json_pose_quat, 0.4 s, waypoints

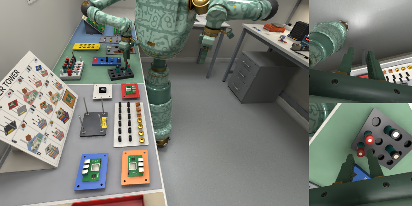R 273 -101 956, -1 -1 -100, 98 18 -1, 28. L 292 392 1124, 0 -1 -100, 98 19 0, 28. Base. Camera 1085 573 1488, -67 -35 -65, -53 84 9
{"right": {"position": [0.273, -0.101, 0.956], "rotation": [0.000, -0.642, -0.767, 0.005], "gripper": 0.028}, "left": {"position": [0.292, 0.392, 1.124], "rotation": [0.002, 0.635, 0.772, -0.003], "gripper": 0.028}, "base": [0.000, 0.000, 0.000]}

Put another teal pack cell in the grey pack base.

{"right": {"position": [0.273, -0.102, 0.923], "rotation": [0.002, -0.639, -0.769, 0.004]}, "left": {"position": [0.292, 0.391, 1.125]}}
